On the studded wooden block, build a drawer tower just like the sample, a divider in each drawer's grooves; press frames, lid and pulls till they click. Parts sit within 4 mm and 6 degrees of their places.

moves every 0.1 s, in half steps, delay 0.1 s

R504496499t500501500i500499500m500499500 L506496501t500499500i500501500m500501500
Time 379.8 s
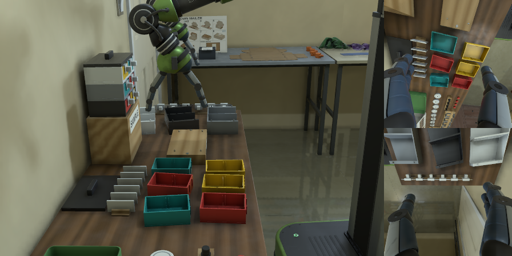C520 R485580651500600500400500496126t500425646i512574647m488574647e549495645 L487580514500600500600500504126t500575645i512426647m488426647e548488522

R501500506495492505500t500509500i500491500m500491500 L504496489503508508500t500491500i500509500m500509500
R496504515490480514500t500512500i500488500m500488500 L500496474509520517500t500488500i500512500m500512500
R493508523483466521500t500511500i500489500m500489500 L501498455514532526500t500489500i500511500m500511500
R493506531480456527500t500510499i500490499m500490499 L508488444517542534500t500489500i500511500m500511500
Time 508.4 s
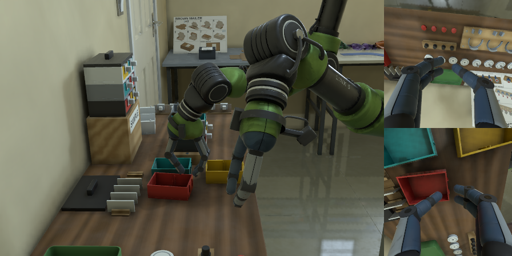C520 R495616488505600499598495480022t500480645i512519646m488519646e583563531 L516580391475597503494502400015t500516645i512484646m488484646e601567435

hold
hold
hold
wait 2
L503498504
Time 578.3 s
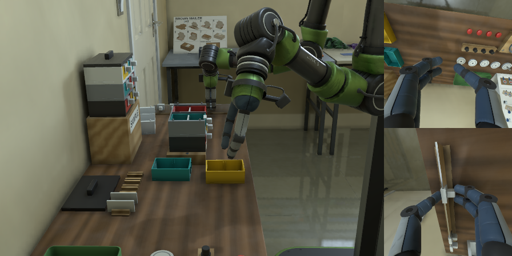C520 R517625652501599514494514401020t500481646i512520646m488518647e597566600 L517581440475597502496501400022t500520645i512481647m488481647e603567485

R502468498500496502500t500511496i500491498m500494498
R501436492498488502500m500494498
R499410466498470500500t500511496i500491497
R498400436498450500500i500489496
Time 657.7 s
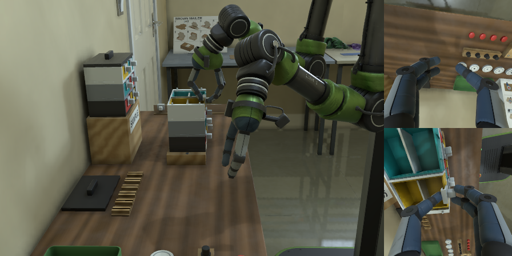C520 R509586548495600505599505489016t500483645i512519647m488513645e592574584 L518591440476597502496501400029t500523645i512477646m488477647e603577485

R500510500
R500514502
R500516502
R500516502
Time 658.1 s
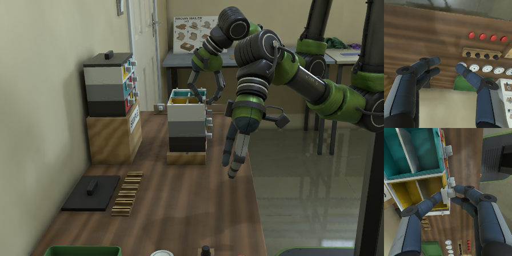C520 R508588548496600505599505489016t500484645i512519647m488513645e592575584 L518591440476597502496501400029t500523645i512477646m488477647e603577485

R502512502
hold
hold
hold
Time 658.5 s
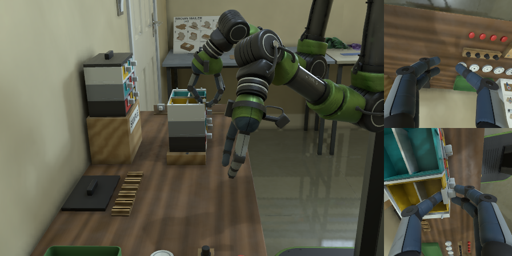C520 R508590548495600505599505489015t500484645i512520647m488513646e593575585 L518591440476597502496501400029t500523645i512477646m488477647e603577485

Rt500505498i500491497m500499500
Rt500501500i500499500m500500501
Rt500498500i500501500m500502500
Rt500497500i500502500m500503500
Rt500496500i500503500m500504500
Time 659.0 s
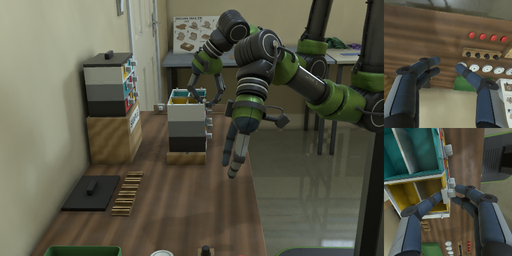C520 R508590548495600505599505489019t500482645i512522647m488514646e593575585 L518591440476597502496501400029t500523645i512477646m488477647e603577485

Rt500494500i500505499m500509500
Rm500511501
Rt500496501i500501500m500507501
hold
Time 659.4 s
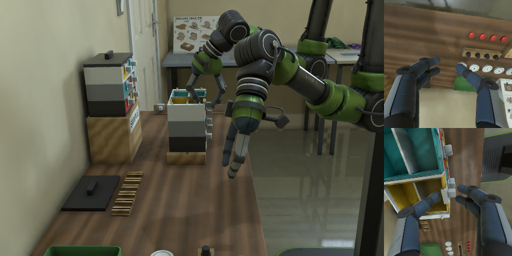C520 R508590548496600505599505489031t500476645i512526646m488523646e593575585 L518591440476597502496501400029t500523645i512477646m488477647e603577485

hold
Ri500499500
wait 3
R500496502
hold
hold
R502496502
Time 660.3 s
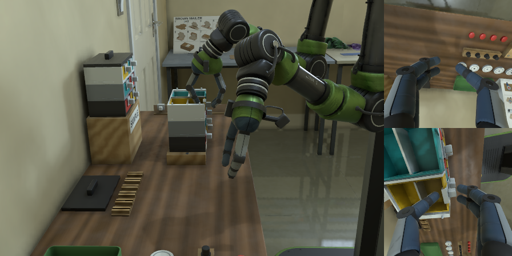C520 R508590548495600505599505489033t500475646i512525647m488524647e593575585 L518591440476597502496501400029t500523645i512477646m488477647e603577485

R502490500
R502478500
R508472501498498502500
R520470501495494505500
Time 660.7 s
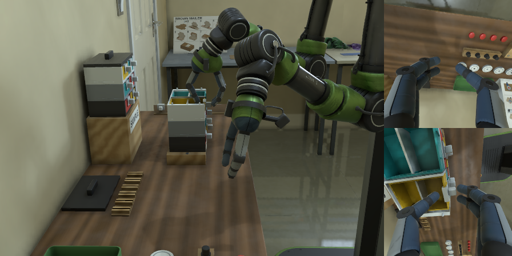C520 R508588548495600505599505489033t500475646i512525647m488524647e592575584 L518591440476597502496501400029t500523645i512477646m488477647e603577485

R531476501495492505500
R533484501
R526496500
R516508502
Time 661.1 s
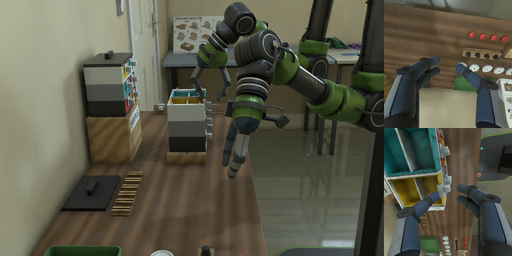C520 R512584548493600502599507493033t500475646i512525647m488524647e595575585 L518591440476597502496501400029t500523645i512477646m488477647e603577485

R508518501
R502522502
R500524500
R500530502t500499500
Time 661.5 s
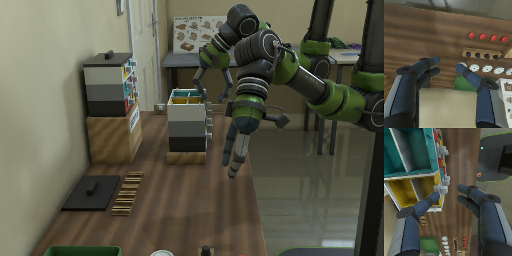C520 R513586548492600502599508493032t500476645i512525647m488524647e597576587 L518591440475597502496501400029t500523645i512477646m488477647e603577485

R500532502
R500530502
Rt500497502
R502528502t500496503
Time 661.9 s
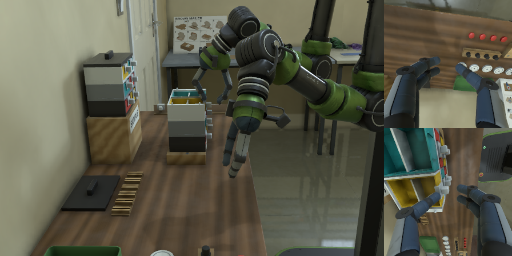C520 R513586548490599502599510493030t500477643i512525647m488524647e597576587 L518591440475597502496501400029t500523645i512477646m488477647e603577485

hold
Rt500494504
hold
R502512502t500491504i500501500m500502500
R503486504t500490504
R493460519499508494500t500490504
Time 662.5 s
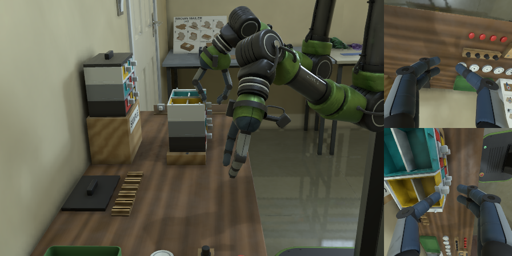C520 R513586548489599502599511493031t500477644i512525647m488525647e598576587 L518591440475597502496501400029t500523645i512477646m488477647e603577485

R477440550499522496500t500491503
R464438582500536500500t500501499
R456456608500544500500t500505498
R450476623500548502500t500505498
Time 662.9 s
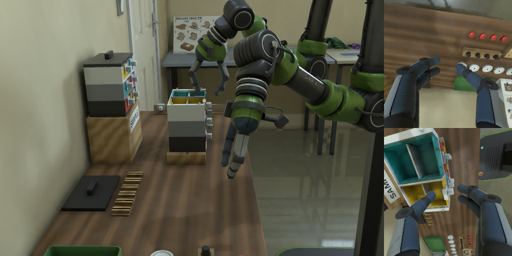C520 R510580554492600502598508484041t500468648i512526647m488526647e593575585 L517591440476597502496501400029t500523645i512477646m488477647e603577485

R445490630500548502500 L502498502
R444498632500548502500
R442502633502548502500
R444510634502550502500
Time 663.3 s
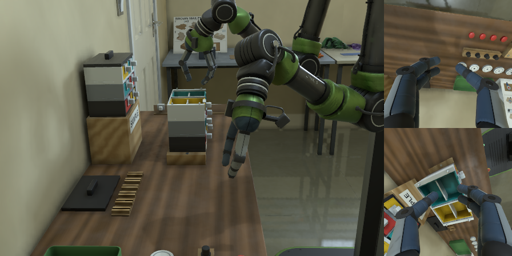C520 R501577573492600504591508459037t500472646i512526647m488526647e587574587 L518591440476597502496501400029t500523645i512477646m488477647e603577485

R444514632503550504500
R444524632503550504500
R443530630503548504500
R445540628502548502500
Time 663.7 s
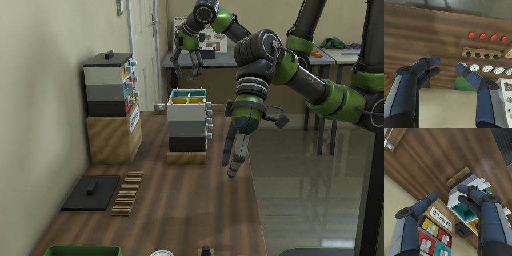C520 R492579594493600506576509436037t500472646i512526647m488526647e581572591 L518591440476597502496501400029t500523645i512477646m488477647e603577485

R447548626502548502500
R448556621503548504500
R448562619505550503500
R449566617505550503500
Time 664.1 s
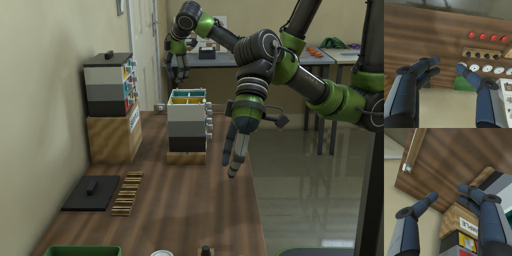C520 R483586614495600508557510418037t500472646i512526647m488526647e574570595 L518591440476597502496501400029t500523645i512477646m488477647e603577485

R449570615504550501500
R449572615502548502500
R449574615502548502500
R452576611503548504500
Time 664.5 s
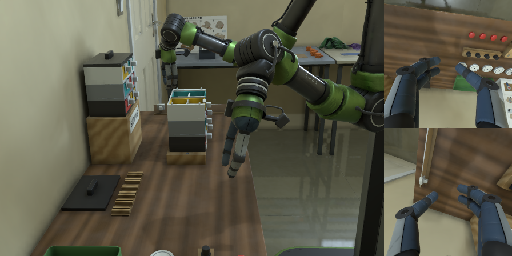C520 R474597633497599511533511406037t500472646i512526647m488526647e565565600 L518591440476597502496501400029t500523645i512477646m488477647e603577485

R455580604505546503500
R463582587504544501500
R472582565504538501500
R482566541502528502500
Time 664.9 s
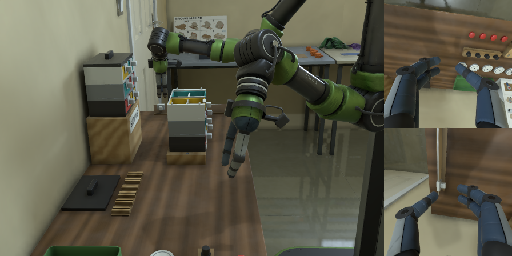C520 R467610650500599513507513401037t500472646i512526647m488526647e553557607 L518591440476597502496501400029t500523645i512477646m488477647e603577485

R493542519
R499518508500508502500
R502504502
hold
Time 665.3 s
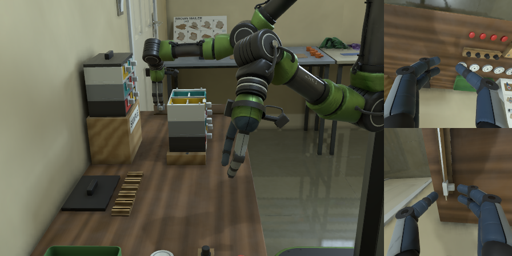C520 R464618655501599513495513401037t500472646i512526647m488526647e546551610 L518591440476597502496501400029t500523645i512477646m488477647e603577485

hold
hold
R502510502
R504520501
R504530501
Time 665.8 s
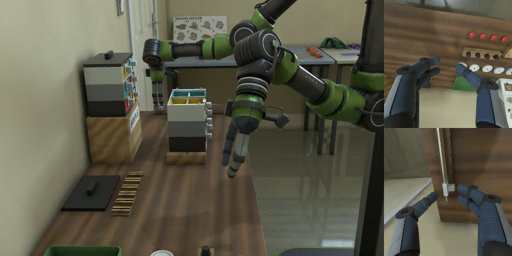C520 R464619655501599513495513401037t500472646i512526647m488526647e546550610 L518591440476597502496501400029t500523645i512477646m488477647e603577485

R504530501
R502522500
R502512500
hold
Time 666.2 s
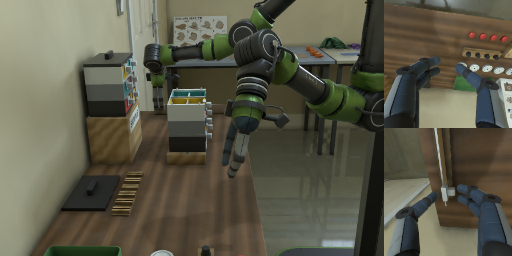C520 R465624655501599514495514401037t500472646i512526647m488526647e545549611 L518591440476597502496501400029t500523645i512477646m488477647e603577485

hold
hold
R504500499t500505500i500495500m500495500
R504502499502500500500t500506500
Rt500506500i500495500m500495500
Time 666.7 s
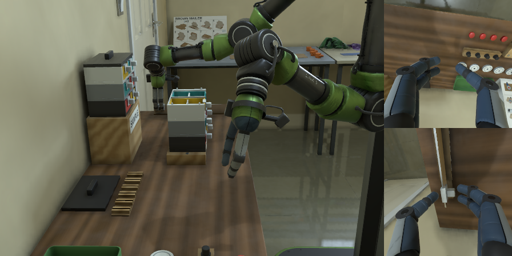C520 R465624655501599514495514401035t500473646i512525647m488525647e545549611 L518591440476597502496501400029t500523645i512477646m488477647e603577485

R502500500t500506500i500495500m500495500
Rt500506500i500495500m500495500
Rt500506500i500494500m500495500
Rt500502499i500498499m500499499
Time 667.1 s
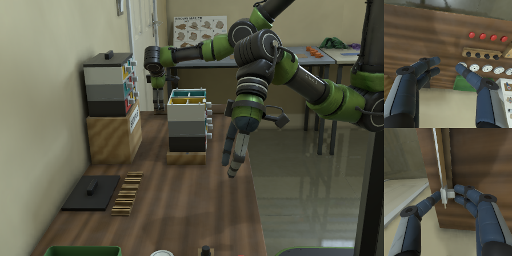C520 R465625655501599514495514401022t500481646i512520647m488519647e545549611 L518591440476597502496501400029t500523645i512477646m488477647e603577485

Rt500507497i500495498m500495498
Rt500512495i500491496m500492497
R502492500t500515493i500488495m500489496
R504466499500496500500t500514494i500488496
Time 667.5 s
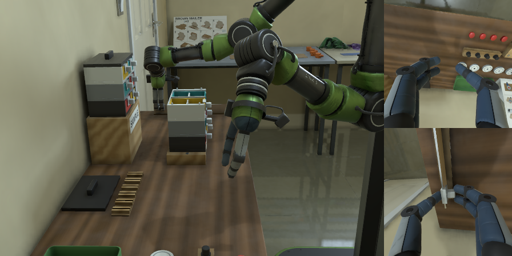C520 R465625655501599514495514401019t500482646i512519647m488518646e545549611 L518591440476597502496501400029t500523645i512477646m488477647e603577485

R505436493500492500500
R515412477498478500500
R525402456498464500500
R539408435498454500500i500485495m500496499
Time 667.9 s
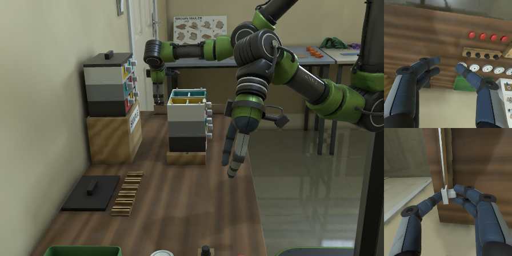C520 R465617654500599514499514401016t500484644i512520647m488514645e549553610 L518591440476597502496501400029t500523645i512477646m488477647e603577485

R548416418498450500500
R554428405498448498500
R557438398498448498500
R557444396498446498500
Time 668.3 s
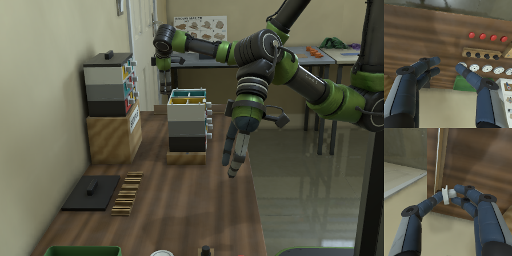C520 R471604643496599513524513404014t500485644i512520647m488513645e562563604 L518591440476597502496501400029t500523645i512477646m488477647e603577485

R558448394498446498500i500484494m500498500
R558450394498446498500
R558450394498448498500
R558450394498448498500
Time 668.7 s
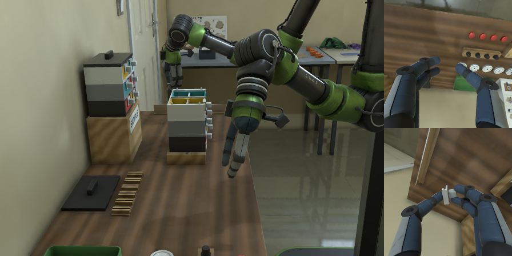C520 R480595626494599510551512415014t500485644i512520647m488513645e574570598 L518591440476597502496501400029t500523645i512477646m488477647e603577485

R558452394497448496500
R558454394497448496500
R558454394497448496500
R558456394497448496500t500510497i500483494
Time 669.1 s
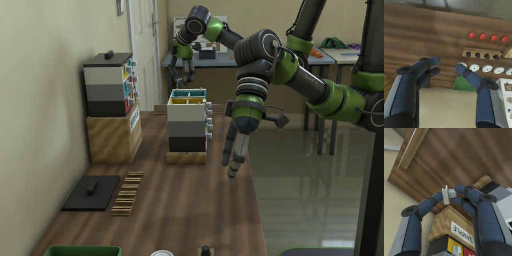C520 R489588609492599508573511432014t500485644i512520647m488513645e583573595 L518591440476597502496501400029t500523645i512477646m488477647e603577485

R560460392497448496500
R560466390497448496500
R560472390498448498500
R559480388498446498500
